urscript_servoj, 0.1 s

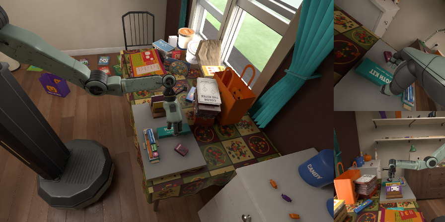R joints -10 41 55 -37 -92 83, 758 3 876, 0 0 -100, 26 -96 0, 72, tips 19 11 149, 31 101 150, 8 102 150, -14 48 79. Torso joints 677. Base. Camera 669 -566 1655, 5 66 -75, 100 2 8
servoj([-0.1826, 0.7108, 0.9611, -0.6415, -1.5987, 1.4465])
rq_move(96)
set_thumb([0.019, 0.011, 0.149])
set_index([0.031, 0.101, 0.150])
set_middle([0.008, 0.102, 0.150])
set_ring([-0.014, 0.048, 0.079])
set_torso([0.677])
set_base([0.000, 0.000, 0.0000])

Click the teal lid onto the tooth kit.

servoj([-0.1809, 0.7206, 0.9156, -0.6409, -1.5693, 1.4660])
set_index([0.031, 0.102, 0.150])
